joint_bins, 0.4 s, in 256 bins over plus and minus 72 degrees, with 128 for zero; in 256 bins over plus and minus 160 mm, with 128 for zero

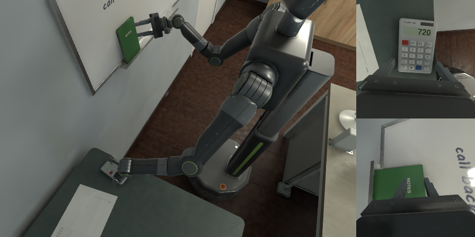R joints 34 0 95 35 -53 71, 706 -56 449, 80 57 -17, 21 0 98, 46. L joints 14 36 51 48 -56 -34, 500 530 32, 31 -6 -95, -16 -99 1, 110. Torso joints 856. Camera 153 753 1113, 18 -51 -84, -91 -41 6

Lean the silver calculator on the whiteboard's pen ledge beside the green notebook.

128 128 129 128 128 128 106 130 126 121 127 132 126 255 128
